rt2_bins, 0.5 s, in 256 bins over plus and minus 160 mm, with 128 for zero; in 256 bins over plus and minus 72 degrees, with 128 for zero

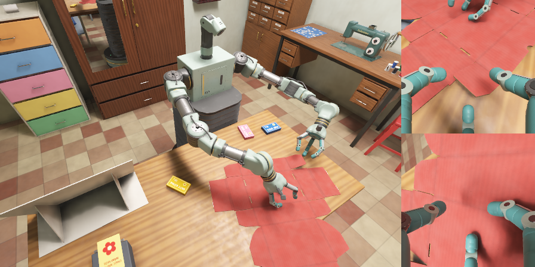R 753 -59 28, 45 40 -80, -61 -51 -61, 58, tips 0 -42 147, 34 18 146, -24 20 145. L 649 184 66, 28 -75 -60, -71 -58 40, 66, tips 0 41 146, 36 -21 146, -36 -20 146. Base. Camera 942 -610 876, -59 37 -71, 53 85 1

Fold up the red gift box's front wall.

0 128 128 154 128 128 128 0 128 104 128 162 148 123 87 148 123 91 126 149 129 128 120 135 128 128 128 128 128 128 128 128 128 128 128 128
